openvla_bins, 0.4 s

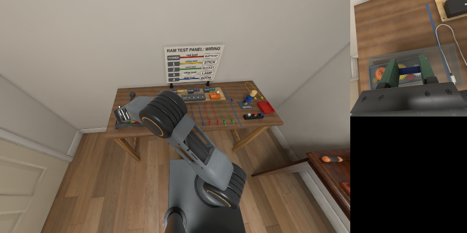R -251 -39 748, -1 -17 98, 100 -1 1, 43. Base. Camera 724, 0 -58 -82

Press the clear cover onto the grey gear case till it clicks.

90 139 133 128 120 118 92 128 128 128
